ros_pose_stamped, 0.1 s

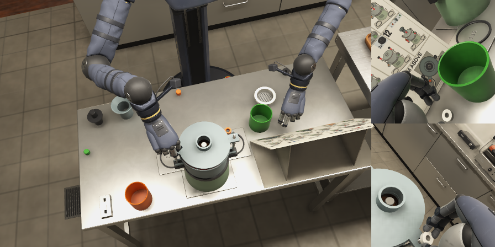R 601 -276 276, 2 0 -100, 97 22 2, 13, tips 15 26 124, 25 55 126, 6 53 125, -10 42 56, -22 42 51. L 525 168 53, 0 0 -100, -79 62 1, 34, tips 15 -22 125, 24 -71 126, 6 -72 125, -10 -40 66, -22 -39 59. Base. Camera 1023 -286 1178, -47 7 -88, 32 94 -9
right_pose: {position: {x: 0.6006, y: -0.2764, z: 0.2757}, orientation: {x: 0.624, y: 0.782, z: 0.006, w: 0.006}}
right_gripper: {position: 0.0131}
right_thumb: {thumb_x: 0.0149, thumb_y: 0.0257, thumb_z: 0.1242}
right_index: {index_x: 0.0246, index_y: 0.0547, index_z: 0.1257}
right_middle: {middle_x: 0.0060, middle_y: 0.0529, middle_z: 0.1254}
right_ring: {ring_x: -0.0104, ring_y: 0.0421, ring_z: 0.0562}
right_little: {little_x: -0.0220, little_y: 0.0420, little_z: 0.0509}
left_pose: {position: {x: 0.5250, y: 0.1679, z: 0.0532}, orientation: {x: 0.437, y: -0.899, z: -0.003, w: 0.000}}
left_gripper: {position: 0.0341}
left_thumb: {thumb_x: 0.0152, thumb_y: -0.0220, thumb_z: 0.1245}
left_index: {index_x: 0.0240, index_y: -0.0706, index_z: 0.1257}
left_middle: {middle_x: 0.0060, middle_y: -0.0715, middle_z: 0.1252}
left_ring: {ring_x: -0.0096, ring_y: -0.0403, ring_z: 0.0659}
left_little: {little_x: -0.0216, little_y: -0.0388, little_z: 0.0593}
base: {forward: 0.0000, left: 0.0000, turn_left: 0.000}

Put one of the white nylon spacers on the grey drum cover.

right_pose: {position: {x: 0.6008, y: -0.2765, z: 0.2706}, orientation: {x: 0.624, y: 0.782, z: 0.006, w: 0.006}}
right_gripper: {position: 0.0000}
right_thumb: {thumb_x: 0.0160, thumb_y: 0.0381, thumb_z: 0.1216}
right_index: {index_x: 0.0226, index_y: 0.0474, index_z: 0.1230}
right_middle: {middle_x: 0.0054, middle_y: 0.0471, middle_z: 0.1222}
right_ring: {ring_x: -0.0106, ring_y: 0.0423, ring_z: 0.0560}
right_little: {little_x: -0.0214, little_y: 0.0416, little_z: 0.0511}
left_pose: {position: {x: 0.5250, y: 0.1679, z: 0.0533}, orientation: {x: 0.437, y: -0.900, z: -0.003, w: 0.000}}
left_thumb: {thumb_x: 0.0152, thumb_y: -0.0220, thumb_z: 0.1247}
left_index: {index_x: 0.0240, index_y: -0.0713, index_z: 0.1249}
left_middle: {middle_x: 0.0060, middle_y: -0.0710, middle_z: 0.1254}
left_ring: {ring_x: -0.0096, ring_y: -0.0403, ring_z: 0.0657}
left_little: {little_x: -0.0214, little_y: -0.0389, little_z: 0.0588}
